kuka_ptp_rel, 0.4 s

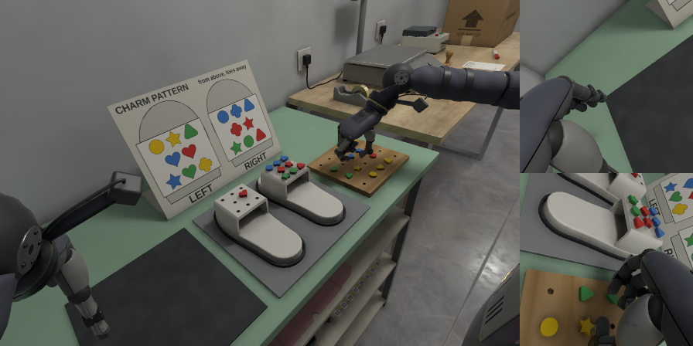R joints 70 72 -66 106 108 -64 -37, 489 -280 56, 2 3 -100, 42 91 3, 16, tips 17 25 107, 17 69 108, 6 43 74, -10 40 66, -22 39 59. L joints 95 80 -72 119 79 -81 40, 482 356 174, 0 0 -100, -100 -2 0, 96, tips 15 12 123, 21 -103 125, 4 -106 126, -13 -107 121, -28 -104 102. Torso joints 597. Camera 158 303 491, 64 -50 -58, -67 -74 -10

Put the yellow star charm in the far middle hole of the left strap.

R: PTP_REL {A1 -2.47, A2 1.18, A3 -0.40, A4 -0.77, A5 1.07, A6 1.14, A7 -4.71}
L: PTP_REL {A1 0.04, A2 0.03, A3 0.02, A4 0.10, A5 0.01, A6 -0.05, A7 0.06}
